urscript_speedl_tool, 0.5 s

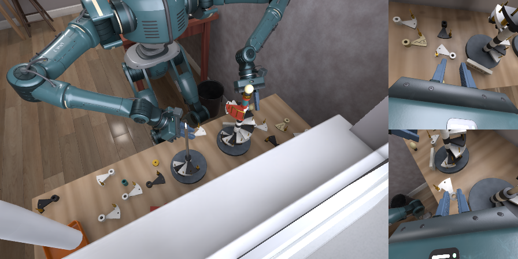R -17 608 401, 71 70 7, 8 1 -100, 18. L 231 613 524, 17 70 -69, -97 0 -24, 32. Base. Camera 677, -1 82 57, 100 1 0

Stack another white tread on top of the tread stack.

speedl(in_tool([0.092, 0.031, -0.091, -0.48, 0.00, 0.48]), a=5) # right
rq_move(255) # right
speedl(in_tool([0.000, 0.000, 0.000, 0.00, 0.00, 0.00]), a=5) # left
rq_move(180) # left
set_base([0.000, 0.000, 0.000])
